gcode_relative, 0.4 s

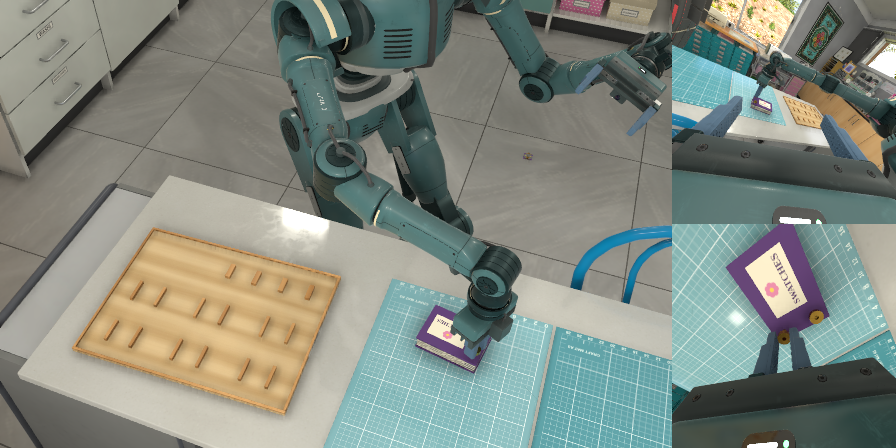R 615 -258 60, -1 0 -100, -13 99 0, 17. L 464 168 287, 23 -97 -7, -92 -24 32, 110. Base. Camera 1038 -866 1136, -55 40 -74, 58 81 0

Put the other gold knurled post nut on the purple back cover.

T1 G91 G1 X-0.1 Y0.4 Z-6.7 A0.0 B0.0 C0.0 S10.8
